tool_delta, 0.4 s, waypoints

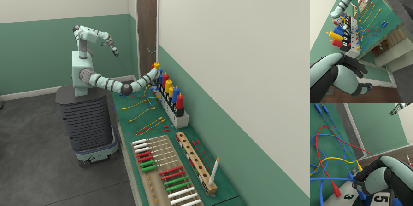R -21 946 1529, 23 96 14, -54 0 84, 0, tips 15 33 104, 20 43 106, 6 46 105. L -406 839 1950, 14 98 13, -69 0 72, 21, tips 13 -23 104, 20 -56 106, 5 -57 105. Base. Camera 1076, 0 60 80, 100 0 0

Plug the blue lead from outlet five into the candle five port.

R501500500500500500521t498490500i499513500m500510500 L500500500500500500501t500500500i500500500m500499500 B500500500
